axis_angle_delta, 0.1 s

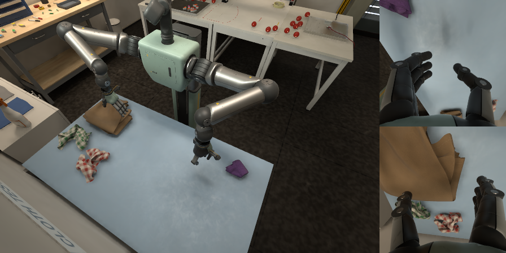R 371 -241 957, 2 -7 -100, -19 98 -7, 126, tips 0 -76 145, 23 74 147, 0 74 147, -23 74 147. L 407 421 994, 0 0 -100, 97 -23 0, 43, tips 0 31 145, 23 -30 146, 0 -30 147, -23 -30 147. Base. Camera 798 587 1824, -52 -31 -80, -52 85 0

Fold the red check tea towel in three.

right position: -0.1 -0.1 0.0; rotation: 0.77 -0.60 -0.23 0.1; thumb: 0.0 0.0 0.0; index: 0.0 0.0 0.0; middle: 0.0 0.0 0.0; ring: 0.0 0.0 0.0
left position: -0.1 -0.1 0.1; rotation: 0.31 -0.93 -0.21 0.1; gripper: 4.4; thumb: 0.0 0.0 0.0; index: 0.0 0.0 0.0; middle: 0.0 0.0 -0.1; ring: 0.0 0.0 -0.1
base: 1.3 -4.0 -6.4
